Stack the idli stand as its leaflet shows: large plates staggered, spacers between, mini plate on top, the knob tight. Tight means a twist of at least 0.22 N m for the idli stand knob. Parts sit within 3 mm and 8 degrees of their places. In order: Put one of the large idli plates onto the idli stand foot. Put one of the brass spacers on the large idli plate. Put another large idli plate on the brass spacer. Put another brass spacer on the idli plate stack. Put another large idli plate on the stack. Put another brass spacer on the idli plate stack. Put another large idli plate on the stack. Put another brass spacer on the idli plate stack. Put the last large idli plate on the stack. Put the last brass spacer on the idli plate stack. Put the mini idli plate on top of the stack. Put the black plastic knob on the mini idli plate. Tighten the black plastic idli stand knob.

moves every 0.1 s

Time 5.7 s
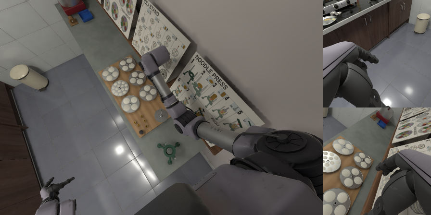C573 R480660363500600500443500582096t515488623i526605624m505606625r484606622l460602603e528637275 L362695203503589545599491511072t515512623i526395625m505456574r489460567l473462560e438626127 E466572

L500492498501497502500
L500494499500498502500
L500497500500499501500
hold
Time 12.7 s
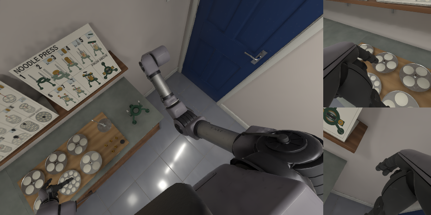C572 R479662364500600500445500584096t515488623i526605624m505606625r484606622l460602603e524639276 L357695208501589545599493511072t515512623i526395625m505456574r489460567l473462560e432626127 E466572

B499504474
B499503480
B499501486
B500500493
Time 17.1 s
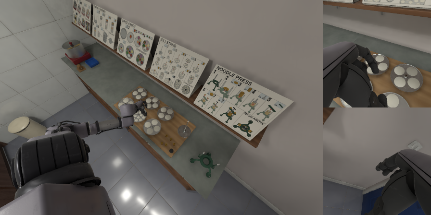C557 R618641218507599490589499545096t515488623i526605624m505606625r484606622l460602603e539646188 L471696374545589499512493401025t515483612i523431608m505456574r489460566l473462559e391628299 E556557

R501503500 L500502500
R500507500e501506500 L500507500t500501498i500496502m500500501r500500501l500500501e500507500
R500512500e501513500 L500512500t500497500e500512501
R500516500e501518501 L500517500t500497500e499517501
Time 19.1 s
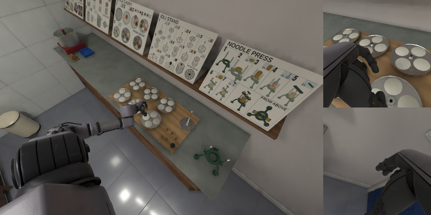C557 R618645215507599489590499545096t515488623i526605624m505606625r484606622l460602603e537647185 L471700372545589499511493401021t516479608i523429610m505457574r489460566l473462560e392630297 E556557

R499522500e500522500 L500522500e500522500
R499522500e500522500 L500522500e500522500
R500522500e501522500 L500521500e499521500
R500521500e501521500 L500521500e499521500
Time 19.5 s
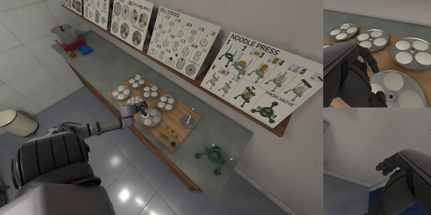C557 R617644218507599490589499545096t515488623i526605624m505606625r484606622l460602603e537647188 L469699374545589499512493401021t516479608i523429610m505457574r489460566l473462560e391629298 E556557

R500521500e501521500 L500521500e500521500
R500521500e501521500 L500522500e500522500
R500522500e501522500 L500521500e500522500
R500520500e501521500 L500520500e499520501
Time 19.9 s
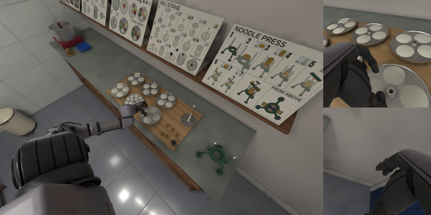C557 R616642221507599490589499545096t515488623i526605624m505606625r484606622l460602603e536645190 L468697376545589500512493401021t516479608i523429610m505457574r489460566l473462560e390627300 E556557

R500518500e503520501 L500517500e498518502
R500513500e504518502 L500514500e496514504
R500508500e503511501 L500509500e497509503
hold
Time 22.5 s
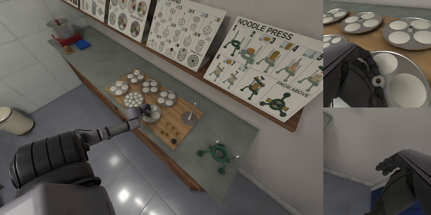C557 R620641216507599490589499545096t515488623i526605624m505606625r484606622l460602603e540646187 L478706373545589499511493401009t516472608i522438609m505457574r489460566l473462560e403639292 E556557

Lt499498500
Lt499500500i500502499l500500499
Lt500498499i500506498m500500498r500500498l500500498
Lt500495499i499509497m500500497r500500497l500500497
Lt500494498m500500497r500500497
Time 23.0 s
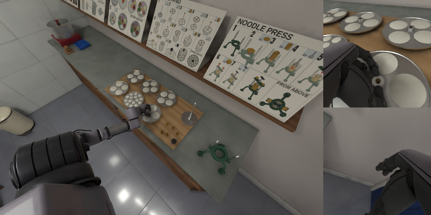C557 R620641216507599490589499545096t515488623i526605624m505606625r484606622l460602603e540646187 L478706373545589499511493401007t516470607i522440608m505456572r489460564l473462558e403639292 E556557

Lt500493498i499508497m500500497r500500497l500500498
Lm500500497r500500497l500500498
Lm500500497r500500497l500500498
Lm500500497r500500497l500500498
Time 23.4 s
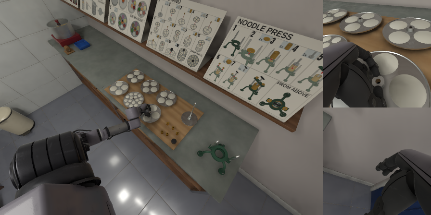C557 R620641216507599490589499545096t515488623i526605624m505606625r484606622l460602603e540646187 L478706373545589499511493401007t516470607i522440609m505456568r489460560l473462555e403639292 E556557

hold
L500501500m500500497r500499497l500499498
L500497500
L500490499m500500497l500499498
L505476499500501500500t501494498i499506497m500499498r500499499
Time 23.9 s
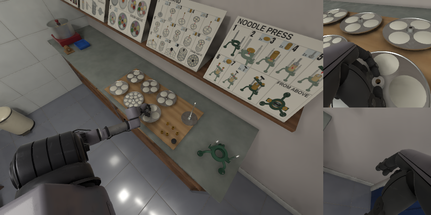C557 R620641216507599489589499545096t515488623i526605624m505606625r484606622l460602603e540646187 L478705372545589499511493401007t515470607i522440609m505456564r488459557l473461553e402638292 E556557

L511465500500503500500t502496499i500504498l500499499
L522457499500505500500t502497499r500499500l500499499
L531454497500507500500t502496499
L539454495500508500500t501495498i500505497
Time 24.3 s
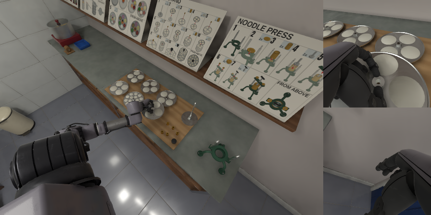C557 R620641216507599490589499545096t515488623i526605624m505606625r484606622l460602603e540646187 L484691372545589497506493400008t516470608i522440609m505455563r488458556l472460551e400634298 E556557

L539457495500508500500t501494498i500506497
L541457495500508500500t501493498i499507497l500499500
L540459496499508500500t501492497i499508496r500499499
L541457496499508500500
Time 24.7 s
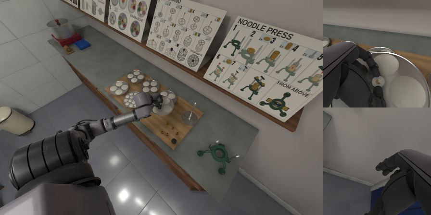C557 R620641216507599489589499545096t515488623i526605624m505606625r484606622l460602603e540646187 L502672369544589491494493400007t515470608i522440610m505455563r488457556l472460551e410637303 E556557

L540458496500508500500t501491497i499509495
L538460495500508500500t502491497
L535463495500508500500
L527471497500506500500
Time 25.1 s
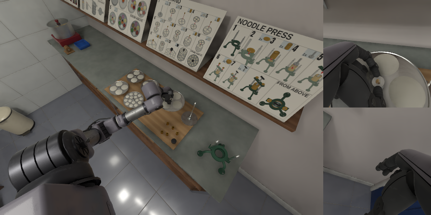C557 R620641216507599489589499545096t515488623i526605624m505606625r484606622l460602603e540646187 L516657367543589487484493402007t515470608i522440610m505455563r488457555l472459551e427641307 E556557

L518481499500504499500
L508493499
L502497500
L500499500
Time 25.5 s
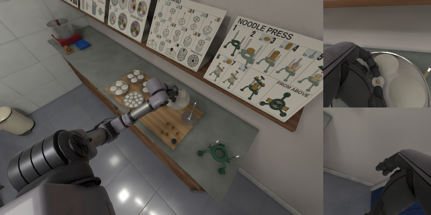C557 R620641216507599489589499545096t515488623i526605624m505606625r484606622l460602603e540646187 L522650366543589484479493402007t515470608i522440610m505455563r488457555l472459551e434642307 E556557

hold
L501500500
L507500499
L515500498500499500500
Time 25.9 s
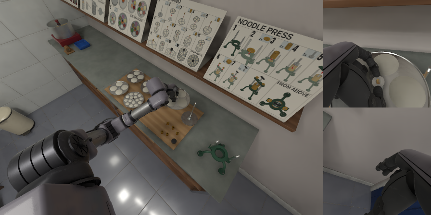C557 R620641216507599489589499545096t515488623i526605624m505606625r484606622l460602603e540646187 L523650366543589485479493402007t515470608i522440610m505455563r488457555l472459551e436642307 E556557

L527500497
L537500495500499500500
L543501494500498500500
L545501493
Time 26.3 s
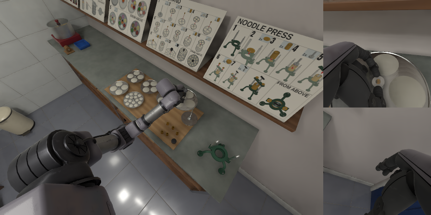C557 R620641216507599489589499545096t515488623i526605624m505606625r484606622l460602603e540646187 L536651365543589485481493402007t515470608i522440610m505455563r488457555l472459551e456646300 E556557

L544500493501498500500
L539500494
L527503496
L514505498
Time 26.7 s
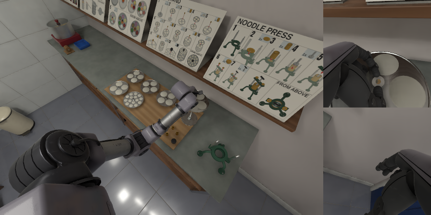C557 R620641216507599489589499545096t515488623i526605624m505606625r484606622l460602603e540646187 L551651362543589486483493402007t515470608i522440610m505455563r488457555l472459551e474644293 E556557

L504508500500499500500
L501511500
L500514500
L499514500
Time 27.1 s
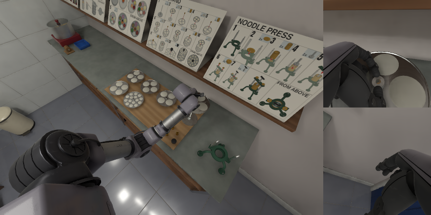C557 R620641216507599489589499545096t515488623i526605624m505606625r484606622l460602603e540646187 L553656362544589487483493402007t515470608i522440610m505455563r488457555l472459551e474644291 E556557

L499512500
L500508500
hold
hold
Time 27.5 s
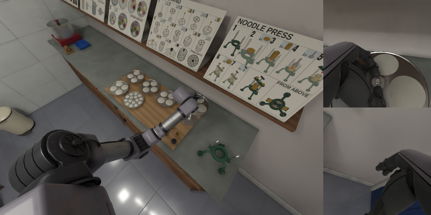C557 R620641216507599490589499545096t515488623i526605624m505606625r484606622l460602603e540646187 L553660362544589486483493402007t515470608i522440610m505455563r488457555l472459551e473645290 E556557

hold
L500505501
L500512501
L500524500
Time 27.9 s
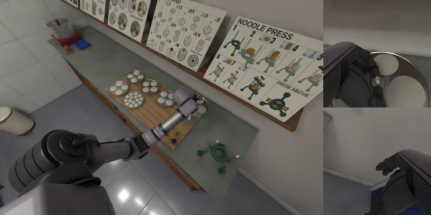C557 R620641216507599489589499545096t515488623i526605624m505606625r484606622l460602603e540646187 L553663362544589487483493402007t515470608i522440610m505455563r488457555l472459551e473645290 E556557

L500532500
L500538500
L500539500
L500540500500501500500t503492497
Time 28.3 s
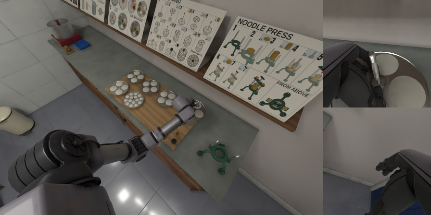C557 R620641216507599489589499545096t515488623i526605624m505606625r484606622l460602603e540646187 L553679362543589486483493402007t515470608i522440610m505455563r488457555l472459551e470647288 E556557

L500541500
L500541501
L500539500
L500533500
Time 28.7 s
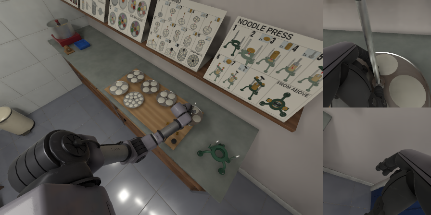C557 R620641216507599489589499545096t515488623i526605624m505606625r484606622l460602603e540646187 L553694362543589486482493402007t516470608i522440610m505455563r488457555l472459551e470648287 E556557

L500524500
L500515501
L500508500t501493498i499507497
Lt501498499i500502499
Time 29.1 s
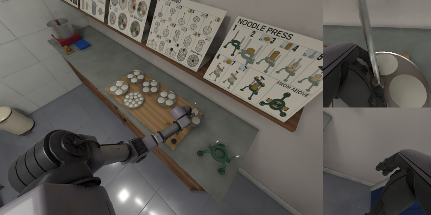C557 R620641216507599490589499545096t515488623i526605624m505606625r484606622l460602603e540646187 L553701362543589486482493402007t516470608i522440610m505455563r488457555l472459551e471647287 E556557

L500501500t500501500i500499500
hold
Lt500501500i500499500
Lt500501500i500499500
Lt500503500i500497500
Lt500507502i501492500m500501503r500501503l500501502
Lt500507501i501491500m500501507r500503506l501502505
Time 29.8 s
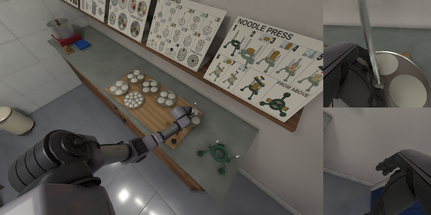C557 R620641216507599490589499545096t515488623i526605624m505606625r484606622l460602603e540646187 L553701362543589486482493402016t516476608i523434609m505456565r488458557l472460552e471647287 E556557

Li501493500m500502507r500503506l501502506
Lt499502500i500499500m500500506r500502506l500502505
Lt499500500m500500505r500500505l500501504
Lt500496499i500503499m500499502r500500503l500500501
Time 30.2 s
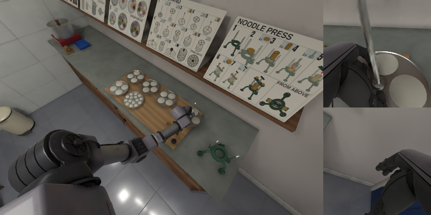C557 R620641216507599490589499545096t515488623i526605624m505606625r484606622l460602603e540646187 L553701362543589486482493402020t516479608i523430609m505457572r489460564l473463558e471647287 E556557

Lt500495499i500503499m500500498r500499498l500499498
Li500503499r500500497l500500497
Lt500497500l500500498
L500497500t499500500i500500501r500501500l500501500
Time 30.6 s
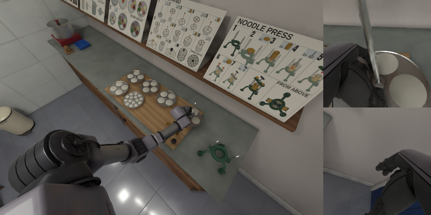C557 R620641216507599490589499545096t515488623i526605624m505606625r484606622l460602603e540646187 L553701362543589486482493402013t516474608i523434608m505457571r489460562l473462556e471647287 E556557

L499494500t499503501i500497501m500500502r500500502l500500502
L496492502t499505501i500495501m500500504r500500503l500500503
L491493504t500502501i500498501r500500503
L479493505
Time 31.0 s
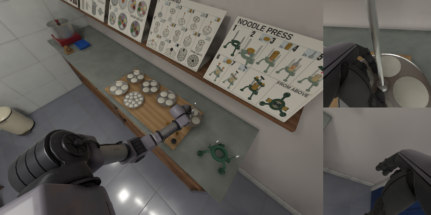C557 R620641216507599490589499545096t515488623i526605624m505606625r484606622l460602603e540646187 L551698363543589486482493402018t515477609i523430610m505457574r489460566l473462559e469648287 E556557

L467493504i500501500
L457495497
L453498488500501500500
L453501478
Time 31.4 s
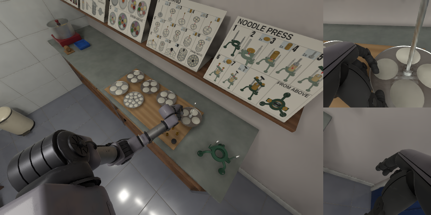C557 R620641216507599490589499545096t515488623i526605624m505606625r484606622l460602603e540646187 L533696361543589486482494402018t515477609i523431610m505457574r489460566l473462559e453652285 E556557

L455503472500501500500
L457504470
L457504470499501500500
L457504471
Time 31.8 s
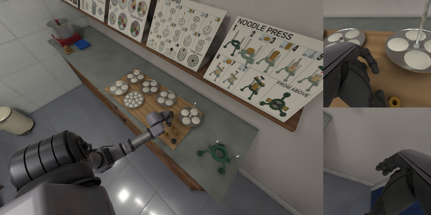C557 R620641216507599490589499545096t515488623i526605624m505606625r484606622l460602603e540646187 L515698348543589485481493402018t515477609i523431610m505457574r489460566l473462559e431653277 E556557

L457504471500501500500
L458504472500501500500
L462504474
L472503481500501500500
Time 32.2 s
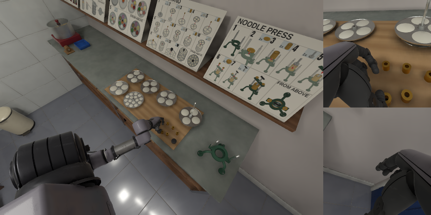C557 R620641216507599490589499545096t515488623i526605624m505606625r484606622l460602603e540646187 L499699337543589485480493402018t515477609i523431610m505457574r489460566l473462559e411649269 E556557

L483501488500501500500
L492500494
hold
hold
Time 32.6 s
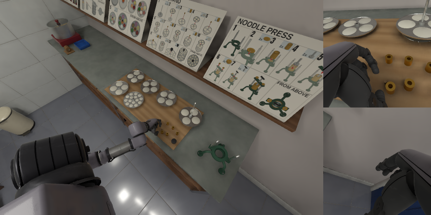C557 R620641216507599490589499545096t515488623i526605624m505606625r484606622l460602603e540646187 L496699335543589485479493402018t515477609i523431610m505457574r489460566l473462559e406646267 E556557

hold
L504503500
L509506498
L513510496
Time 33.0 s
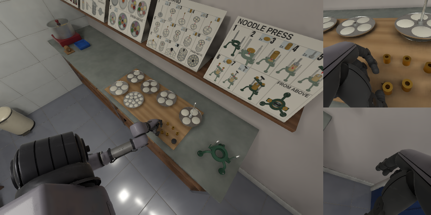C557 R620641216507599490589499545096t515488623i526605624m505606625r484606622l460602603e540646187 L498701335543589485479493402018t515477609i523431610m505457574r489460566l473462559e408647266 E556557

L514513495
L509514497
L504512499
L500509501
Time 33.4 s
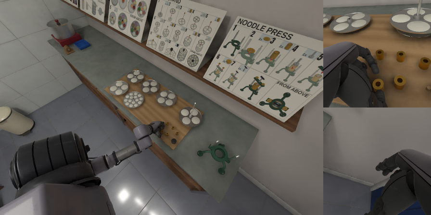C557 R620641216507599489589499545096t515488623i526605624m505606625r484606622l460602603e540646187 L501706334543589485479493402018t515477609i523431610m505457574r489460566l473462559e414650263 E556557

L500507501
hold
hold
hold
Lt500497500i500504500
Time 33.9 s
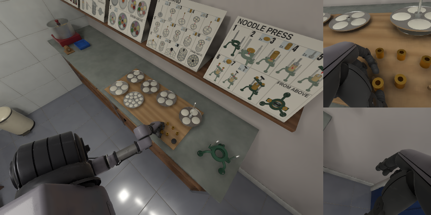C557 R620641216507599490589499545096t515488623i526605624m505606625r484606622l460602603e540646187 L501708334543589485479493402018t515477609i523431610m505457574r489460566l473462559e415650263 E556557

Lt500496500i499505500
Li500505500
Lt500497500i499505500
Li499505500
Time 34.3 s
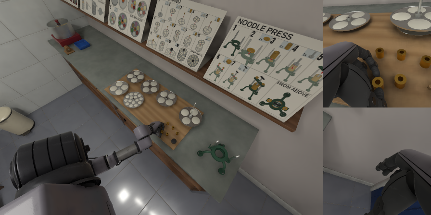C557 R620641216507599490589499545096t515488623i526605624m505606625r484606622l460602603e540646187 L501708334543589485479493402011t515473609i522437610m505457574r489460566l473462559e415650263 E556557

Lt500498500i500505500
Lt500497500i500505500
Lt500499500i500501500
Lt500498498i500502498m500500499
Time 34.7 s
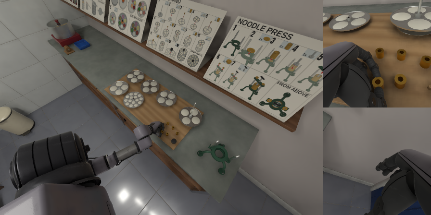C557 R620641216507599490589499545096t515488623i526605624m505606625r484606622l460602603e540646187 L501708334543589485479493402007t515471609i522441610m505457574r489460566l473462559e415650263 E556557

Lt501496497i500504497m500500497r500500497l500500498
Lt501494497i500506496
L500500500m500500497r500500497l500500497
Lt501493498i500507497m500500497r500500497
Lm500500497r500500497l500500498
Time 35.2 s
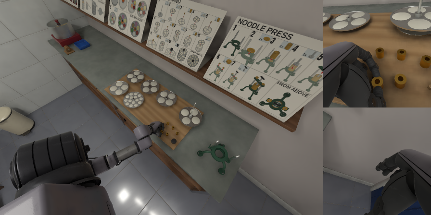C557 R620641216507599490589499545096t515488623i526605624m505606625r484606622l460602603e540646187 L501708334543589485479493402006t515470608i522442609m505457570r489460562l473462556e415650263 E556557

Lm500500497r500500497l500500498
Lm500500497r500499497l500500498
hold
L500498500m500500497r500499498l500499498
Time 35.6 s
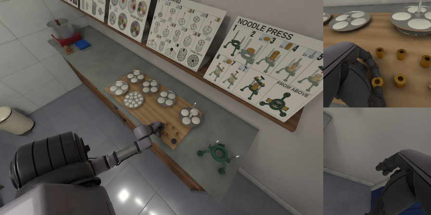C557 R620641216507599490589499545096t515488623i526605624m505606625r484606622l460602603e540646187 L501708334543589485479493402006t515470608i522442609m505457566r488459558l473462554e415650263 E556557

L500493500
L502484501m500499498r500499498l500499498
L506473504
L514465510
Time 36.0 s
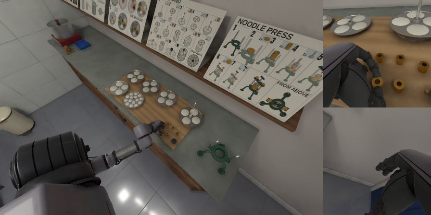C557 R620641216507599490589499545096t515488623i526605624m505606625r484606622l460602603e540646187 L502703334543589485480493402006t515470608i522442609m505456564r488458557l473461552e414650264 E556557

L524461516m500499499r500499499l500499499
L532460520
L536462523
L537463524
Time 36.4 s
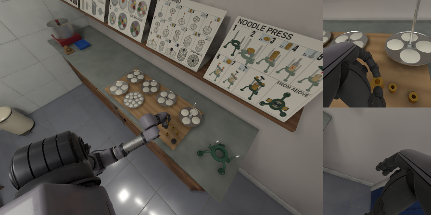C557 R620641216507599489589499545096t515488623i526605624m505606625r484606622l460602603e540646187 L514686342543589485480493402007t515470608i522442609m505455563r488457555l472460551e425652273 E556557

L536465524
L536464524
L536465523
L537464523
